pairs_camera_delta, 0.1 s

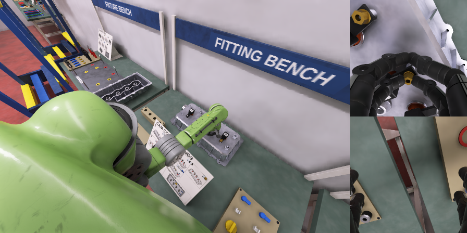R 461 613 338, 0 60 80, -45 -71 54, 126, tips 18 -74 147, 18 74 147, -18 74 147, -18 -74 147. L 240 110 802, 10 51 85, -98 20 -1, 0, tips 19 5 145, 18 -5 145, -18 -12 146, -18 11 146. Base. Head 38 53. Camera 807, 0 -60 -80

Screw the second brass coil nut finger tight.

R: position x=+0 y=+0 z=+0 rotation rx=+0.0 ry=+0.1 rz=+0.0 index index_x=+0 index_y=+0 index_z=+0 middle middle_x=+0 middle_y=+0 middle_z=+0 | L: position x=-9 y=-1 z=+1 rotation rx=+2.5 ry=+15.0 rz=+25.0 thumb thumb_x=+0 thumb_y=-21 thumb_z=-14 index index_x=+0 index_y=+32 index_z=-22 middle middle_x=+0 middle_y=+37 middle_z=-23 ring ring_x=+0 ring_y=-37 ring_z=-23 | base forward=+0 left=+0 turn_left=+0.0 | head pan=-0.1 tilt=+0.0
